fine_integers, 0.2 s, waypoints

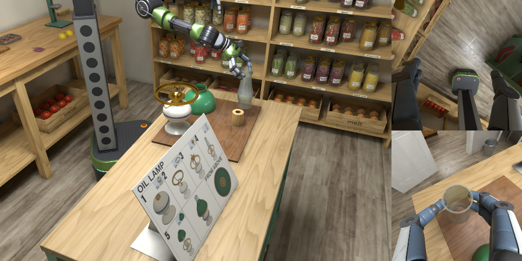R 587 -709 230, 38 -67 -64, -88 -48 -2, 40, tips 0 -28 144, 12 29 146, -12 30 146. L 719 220 255, 4 0 -100, 0 -100 0, 126, tips 0 75 145, 12 -74 147, -12 -74 147. Base. Camera 43 -2011 886, 19 80 -57, 97 -23 0
58741,-70883,22996,21663,-12926,10198,4015,0,-2767,14382,1151,2899,14620,-1151,3018,14632,71867,22009,25530,-31396,4,-629,12610,0,7518,14543,1152,-7408,14653,-1151,-7408,14654,0,0,0

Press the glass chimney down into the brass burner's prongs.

53966,-72251,28772,21902,-12624,10285,2533,0,360,13044,1151,199,13721,-1151,71,13630,71793,22028,25573,-31404,2,-638,12610,0,7520,14542,1151,-7410,14652,-1152,-7410,14652,-5,-5,-1
